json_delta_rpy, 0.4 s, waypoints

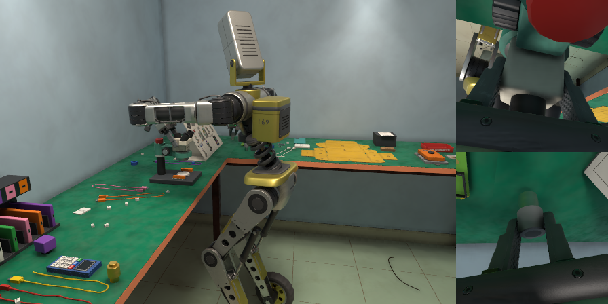R 468 -702 68, 41 -40 -82, 70 72 0, 27. L 367 56 179, -53 -14 -83, 27 -96 -1, 58. Base. Camera -544 1287 540, 45 -85 -26, -89 -46 -1

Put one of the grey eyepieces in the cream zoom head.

{"right": {"position": {"x": -0.3, "y": -0.1, "z": 0.2}, "grip": 0.16}, "left": {"position": {"x": 0.3, "y": 0.5, "z": -2.0}, "rotation": {"roll": -0.1, "pitch": 0.2, "yaw": 0.0}, "grip": 0.43}, "base": {"forward": 0.1, "left": 0.0, "turn_left": 0.0}}
